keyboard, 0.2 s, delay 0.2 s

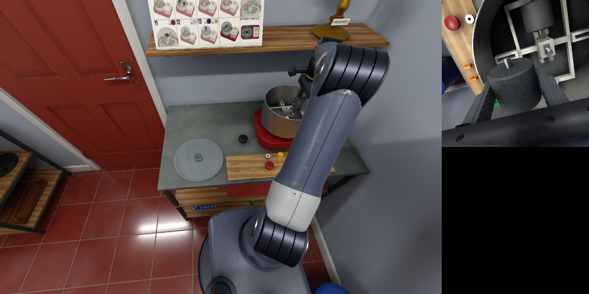R 351 501 582, -1 100 -1, -8 1 100, 57. Base. Camera 773, 0 82 57, 100 0 0

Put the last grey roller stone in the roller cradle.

> d12 f13 w17 x11
